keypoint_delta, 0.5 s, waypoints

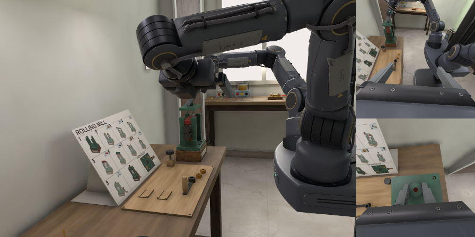R 48 189 1358, -49 86 15, 28 0 96, 32. L 57 70 657, 39 47 79, 90 -2 -43, 110. Base. Camera 459, -1 19 98, 100 5 0

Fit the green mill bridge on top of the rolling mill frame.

R501507500502499509496499490 L500500500501500500501500500 B500500500
